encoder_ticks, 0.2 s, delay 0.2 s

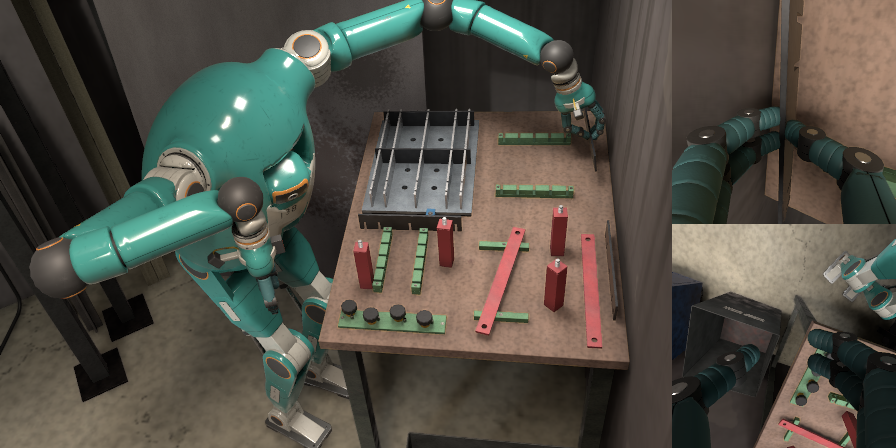R joints 26 111 17 131 -61 93 99, 310 -322 258, 0 0 -100, -68 73 0, 39, tips 0 -29 146, 12 27 147, -12 27 147. L joints 90 77 -84 64 -89 56 -146, 642 521 86, 35 14 -93, -85 -36 -38, 0, tips 0 8 144, 12 -8 146, -12 -7 146. Torso joints 434. Base. Camera 977 -945 1267, -44 57 -69, 86 50 -14
2338,3310,2241,3544,1358,3101,3172,39,0,-29,146,12,27,147,-12,27,147,3076,2928,1092,2780,1030,2681,382,0,0,8,144,12,-8,146,-12,-7,146,434,0,0,2048

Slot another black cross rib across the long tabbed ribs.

2338,3307,2241,3544,1356,3103,3173,39,0,-29,146,12,28,147,-12,28,147,3113,3025,1090,2939,1006,2773,615,0,0,-21,125,12,16,133,-12,16,132,434,0,0,2048
